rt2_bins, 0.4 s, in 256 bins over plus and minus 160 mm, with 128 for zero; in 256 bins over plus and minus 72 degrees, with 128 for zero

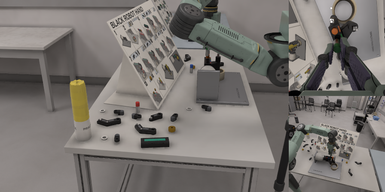R 467 -328 195, 0 0 -100, -94 33 0, 14. Base. Camera 503 1105 609, 16 -89 -43, -99 -17 -2

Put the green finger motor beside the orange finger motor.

0 126 125 128 128 128 128 255 128 128 128
